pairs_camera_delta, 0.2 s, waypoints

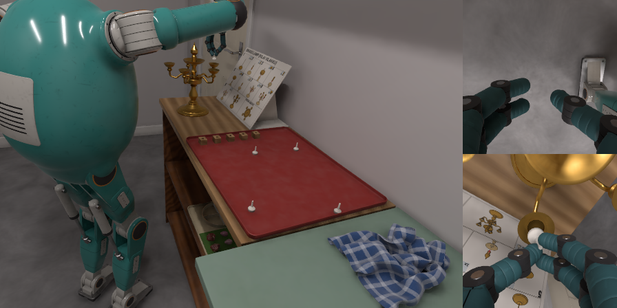R -71 -455 1318, -12 80 59, -83 -40 38, 0, tips 0 -6 145, 12 7 147, -12 2 145. L -769 155 1443, -8 87 49, 90 28 -34, 20, tips 0 19 146, 12 -18 147, -12 -18 147. Base. Camera 1314, 8 -88 -48

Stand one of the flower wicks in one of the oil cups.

R: position x=-2 y=+7 z=+5 thumb thumb_x=+0 thumb_y=+5 thumb_z=-2 index index_x=+0 index_y=-7 index_z=-3 middle middle_x=+0 middle_y=-3 middle_z=-2 | L: grip=+1 thumb thumb_x=+0 thumb_y=+0 thumb_z=+0 index index_x=+0 index_y=+0 index_z=+0 middle middle_x=+0 middle_y=+0 middle_z=+0 | base forward=+0 left=+0 turn_left=+0.0
